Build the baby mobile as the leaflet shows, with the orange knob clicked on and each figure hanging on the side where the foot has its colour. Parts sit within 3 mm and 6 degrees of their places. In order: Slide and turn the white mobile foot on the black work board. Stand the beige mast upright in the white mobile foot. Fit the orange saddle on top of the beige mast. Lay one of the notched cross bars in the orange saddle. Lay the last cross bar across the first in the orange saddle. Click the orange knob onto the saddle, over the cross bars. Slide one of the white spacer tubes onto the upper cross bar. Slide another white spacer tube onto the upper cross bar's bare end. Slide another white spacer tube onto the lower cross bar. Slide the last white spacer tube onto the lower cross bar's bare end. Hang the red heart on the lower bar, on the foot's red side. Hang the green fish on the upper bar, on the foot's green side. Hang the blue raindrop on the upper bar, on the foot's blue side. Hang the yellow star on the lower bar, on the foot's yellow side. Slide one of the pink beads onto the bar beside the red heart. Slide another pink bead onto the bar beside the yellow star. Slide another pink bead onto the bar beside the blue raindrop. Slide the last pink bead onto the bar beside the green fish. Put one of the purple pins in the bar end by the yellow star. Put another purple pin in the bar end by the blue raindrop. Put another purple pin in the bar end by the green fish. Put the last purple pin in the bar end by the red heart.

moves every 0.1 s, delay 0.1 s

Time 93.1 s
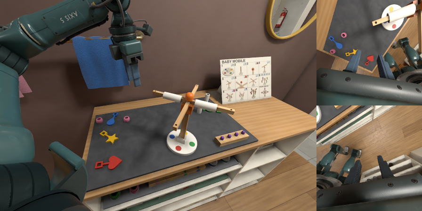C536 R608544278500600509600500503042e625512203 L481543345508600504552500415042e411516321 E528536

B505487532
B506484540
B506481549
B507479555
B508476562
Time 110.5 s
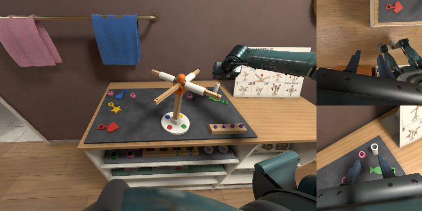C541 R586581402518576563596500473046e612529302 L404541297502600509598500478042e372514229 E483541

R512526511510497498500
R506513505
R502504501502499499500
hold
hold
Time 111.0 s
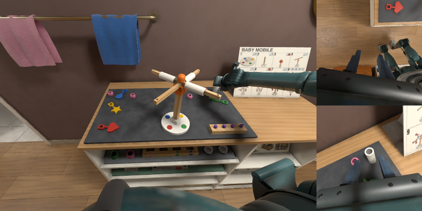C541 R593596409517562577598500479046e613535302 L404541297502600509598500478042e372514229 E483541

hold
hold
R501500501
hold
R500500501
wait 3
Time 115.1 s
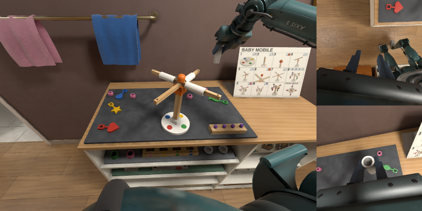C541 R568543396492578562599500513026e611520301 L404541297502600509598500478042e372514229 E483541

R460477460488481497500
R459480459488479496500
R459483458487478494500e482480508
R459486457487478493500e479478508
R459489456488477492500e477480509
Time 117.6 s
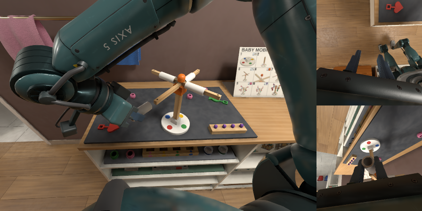C541 R486564313540579546425500566026e529487304 L404541297502600509598500478042e372514230 E483541

hold
hold
R505493499
R510487498
R511489501
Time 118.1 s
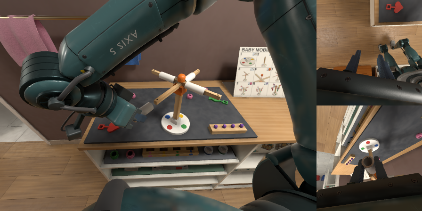C541 R488563313539579547424500565025e530487304 L404541297502600509598500478042e372514229 E483541

R509495504
R507498507
R505499507
R503500504
hold
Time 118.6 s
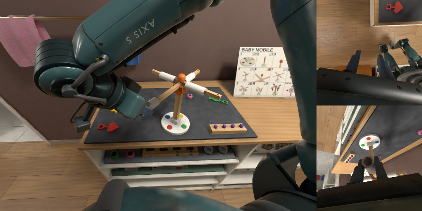C541 R492561316539579547424500565025e536485305 L404541297502600509598500478042e372514229 E483541

hold
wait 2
R507500508
R515500517
R519500522
R520500523
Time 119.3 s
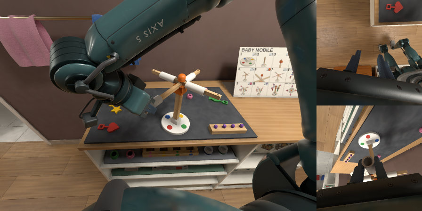C541 R495561320539579547424500565025e540485306 L404541297502600509598500478042e372514230 E483541

R520500523e523500504
R520500523
R520500523501500500500
R518500522
R514500517
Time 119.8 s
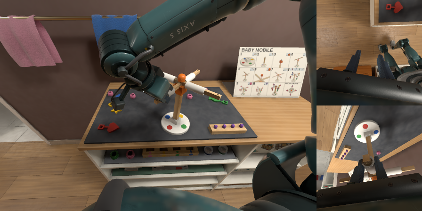C541 R506561332539579547424499565025e553487309 L404541297502600509598500478042e372515229 E483541

R509500511
R505500505
hold
R500499500
hold
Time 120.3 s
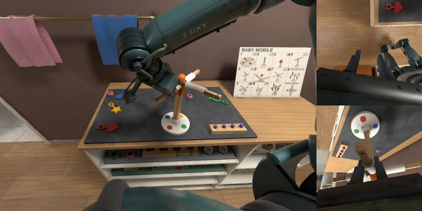C541 R511561338539579547424499565025e558488310 L404541297502600509598500478042e372515229 E483541

hold
hold
R500500500500500500517
hold
hold
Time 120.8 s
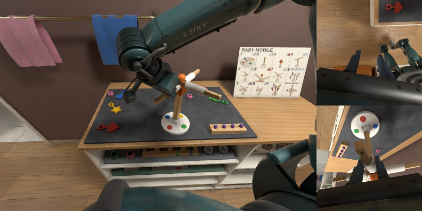C541 R511561338539579547424499565033e558488310 L404541297502600509598500478042e372515229 E483541

hold
hold
hold
R495491495 L503510508502507499500
R491481489 L507521517504514499500
R489478487499501500500 L511533526506521498500
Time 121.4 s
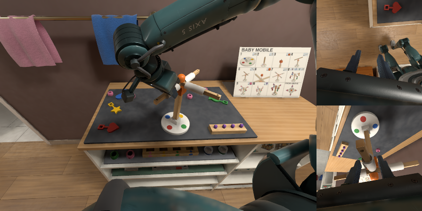C541 R509558336539579547424499565042e558487310 L405544300504599510596499471042e372515230 E483541

R492480489498504501500 L515541533508527496503
R496484493497510503500e497494493 L517545536508530495500
R501487497496515505500e501496496 L517546537508531494500
R507488499494521507500e507500500 L517546536508531493500
R512487500493527509500 L517547535507531493500
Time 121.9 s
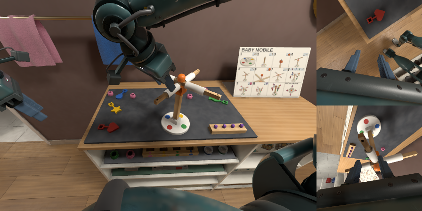C541 R507548332542584535437499577042e556484306 L414567318520596518568499427045e372523239 E483541

R517488502494529511500 L518546534506530492500
R521490503495529512500 L518545534505530491500
R525492505496530513500 L517545533503530491500
R528494506497530513500e538506494 L516543530502529491500
R529496508499530514500e540507491 L513535524501523493500
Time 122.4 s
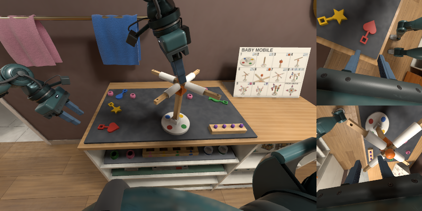C541 R519543334532595504488499599042e570486306 L423592337544590507517499401045e378537258 E483541

R529497508501530514500 L509524517501516495500
R529499509503529514500 L505512509501509497500
R528500509504529513500
R524499509505528512500e538522490
R521499509506526511500e534526492
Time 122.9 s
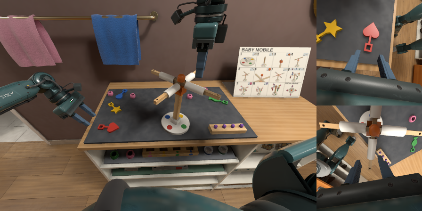C541 R533542338507600497539500592042e593493300 L427601343550586498496500400045e387545270 E483541

R516500508506521508500e526523494
R510500505504515505500
R504500502502508502500
R501500501
hold
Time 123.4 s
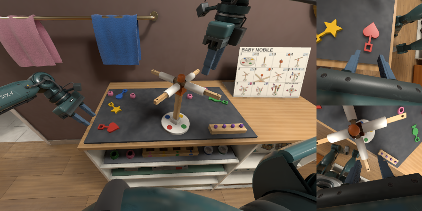C541 R541542341494600506568500573042e605502297 L426601343550587498496500400045e387545270 E483541

hold
L506508500
L512517501500500501500
L514522501
L513522501
L512520500e505507504
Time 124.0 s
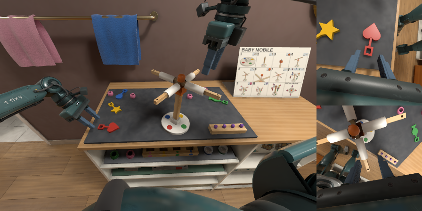C541 R541542341494600506568500573042e605502297 L430607343549587498496500400045e388548271 E483541

L509516500e504503504
L505509500e502501502
Le500501499
hold
hold
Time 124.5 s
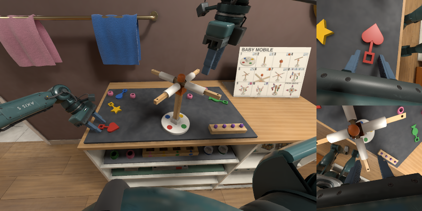C541 R541542341494600506568500573042e605502297 L435614343549587498496500400045e390550272 E483541

L500500500500500500460
L500500500500500500460
L500500500500500500460
hold
hold
